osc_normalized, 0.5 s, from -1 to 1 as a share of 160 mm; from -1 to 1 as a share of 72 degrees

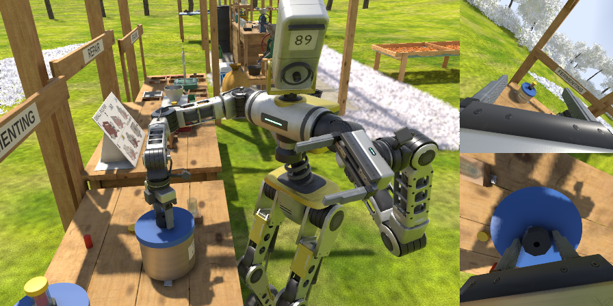R 487 -90 175, -1 1 -100, 1 100 1, 65. L 407 399 518, 92 -39 -7, -33 -84 42, 110. Base. Camera 865 740 828, -55 -71 -44, -78 62 -3

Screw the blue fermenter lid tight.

[0.000, 0.003, -0.006, -0.005, 0.000, -0.037, 0.32, 0.000, 0.000, 0.000, 0.000, 0.000, 0.000, -1.00, 0.000, 0.000, 0.000]
